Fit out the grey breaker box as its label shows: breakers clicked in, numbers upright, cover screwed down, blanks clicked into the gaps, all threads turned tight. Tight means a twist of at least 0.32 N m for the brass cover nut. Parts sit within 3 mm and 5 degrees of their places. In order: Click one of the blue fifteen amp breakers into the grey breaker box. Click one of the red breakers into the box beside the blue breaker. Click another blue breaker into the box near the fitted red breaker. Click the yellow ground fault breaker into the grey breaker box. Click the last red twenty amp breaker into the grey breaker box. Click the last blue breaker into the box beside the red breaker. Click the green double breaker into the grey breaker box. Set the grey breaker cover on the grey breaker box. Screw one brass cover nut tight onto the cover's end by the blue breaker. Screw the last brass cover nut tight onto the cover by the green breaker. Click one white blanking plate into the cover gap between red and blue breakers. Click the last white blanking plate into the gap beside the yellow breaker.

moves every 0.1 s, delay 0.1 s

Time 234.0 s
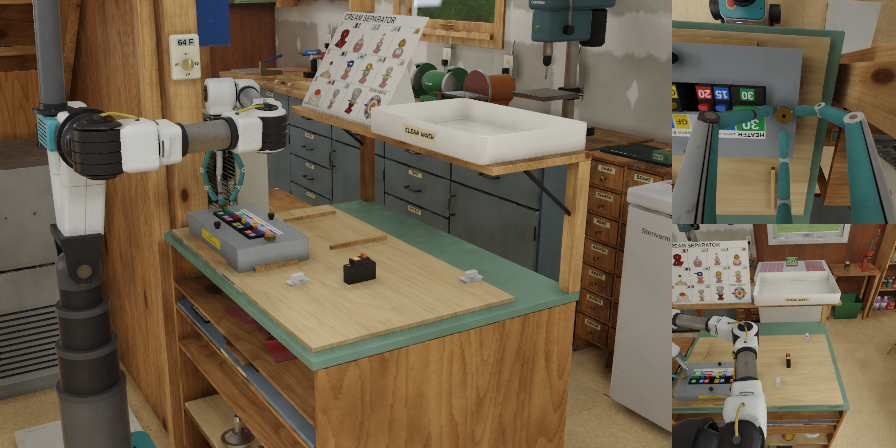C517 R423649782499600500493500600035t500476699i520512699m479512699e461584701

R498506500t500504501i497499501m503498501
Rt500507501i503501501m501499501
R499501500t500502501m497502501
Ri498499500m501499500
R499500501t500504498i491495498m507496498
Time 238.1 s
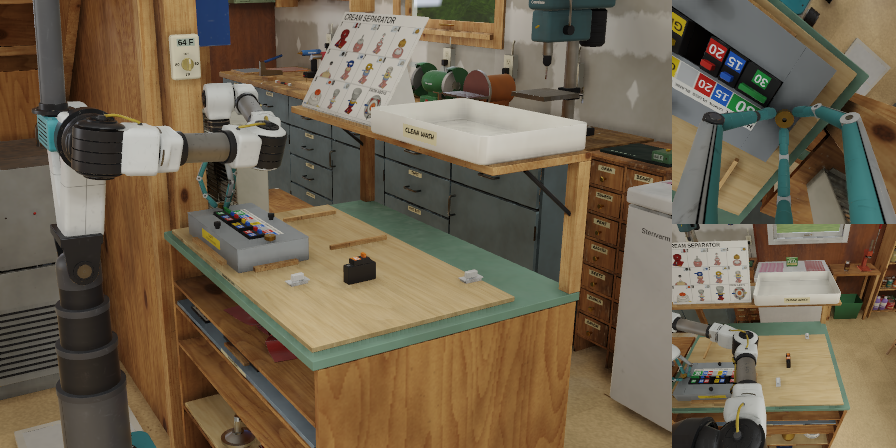C517 R423651782500600500446500584028t500480699i519510699m483510699e459594702

Rt500498500i501501500m498501500
Rt500498500i501501500m498501500
R499499500500496500500t500498500m499501500
R499497500500475500500
R499496500500451500500
R499494500500431500500
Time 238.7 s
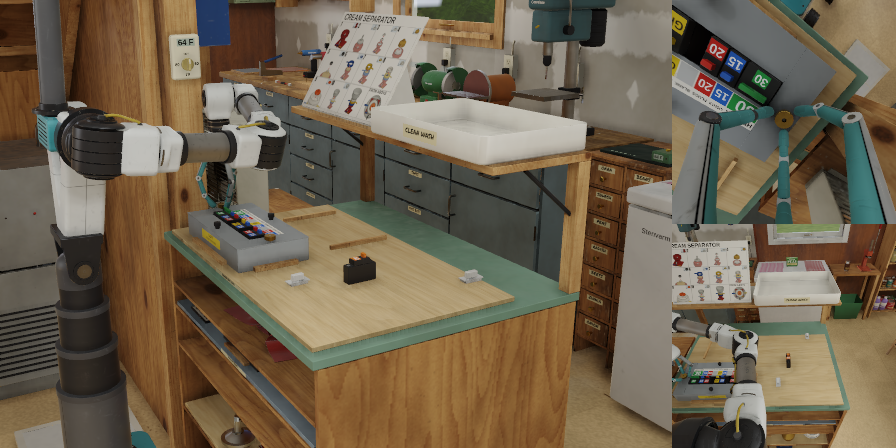C517 R423651782499600500442500581034t500476699i521511699m480511699e459594702

R499495500500421499500e501493500
R499495500500417499500
R499497500500415500500
R498498500500415500500
R499499500500415500500
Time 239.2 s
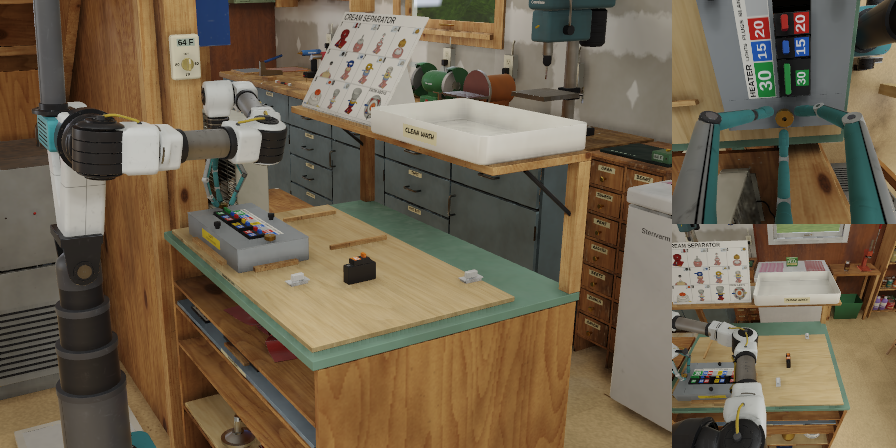C517 R423650782500600500401500486034t500476699i521511699m480511699e459590702

R499499501500415500500
R499499501500414500500
R498499501500414500500
R498500500500414500500
R499500500500415500500
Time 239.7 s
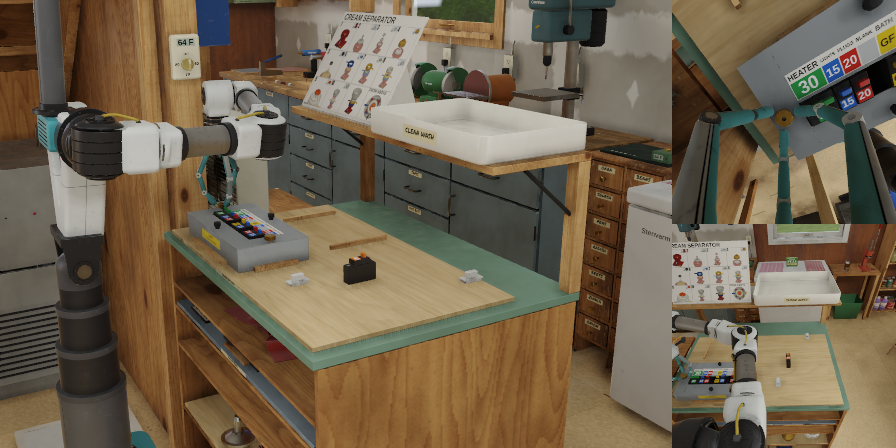C517 R423650782500600500469500405034t500476699i521511699m480511699e460588702

R499499500500415500500
R499499500500415500500
R499499500500415500500
R499499500500415500500e501501498
R499499500500415500500
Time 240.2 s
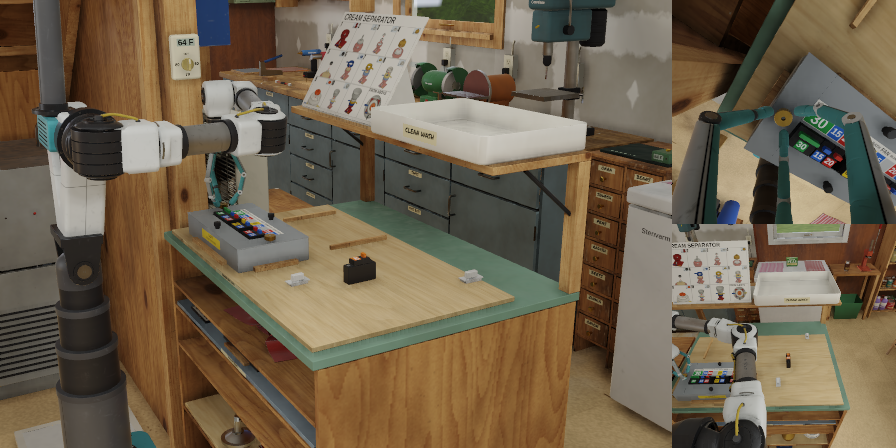C517 R423650782500600500564500423034t500476699i521511699m480511699e460586701

R498499500500414500500
R498500500500414500500
R498501501500414500500
R498502501500415500500
R499504501500415500500
